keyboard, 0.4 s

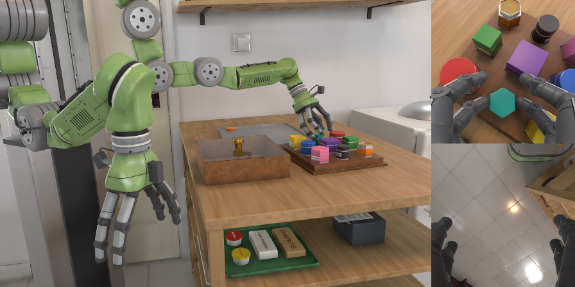R -138 299 520, 0 100 0, 49 0 87, 126, tips 18 -74 147, 18 74 147, -18 74 147, -18 -74 147. L 354 299 1169, 39 82 -42, -73 0 -68, 41, tips 18 29 147, 18 -28 147, -18 -26 146, -18 25 146. Base. Camera 1226, -1 27 96, 100 4 0

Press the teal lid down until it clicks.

L> z8 middle 0 -2 0 ring 0 3 0
